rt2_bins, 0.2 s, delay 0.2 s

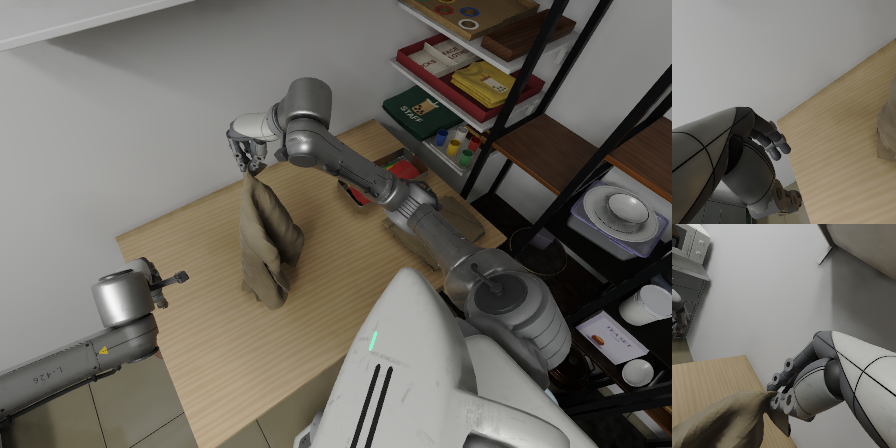R 660 -125 520, 17 11 -98, 82 53 20, 0, tips 17 40 135, 30 54 136, 7 57 137, -11 51 132. L 601 172 340, 0 0 -100, -100 0 0, 49, tips 13 -18 134, 25 -83 135, 6 -84 135, -12 -84 132. Base. Camera 114 52 1087, 44 -35 -83, -60 -80 2

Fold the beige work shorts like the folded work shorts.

0 126 132 135 128 128 137 255 128 128 128 128 128 128 128 128 128 128 128 128 132 130 129 120 129 123 152 128 128 128 128 126 128 128 126 129 128 128 128 128 128 128
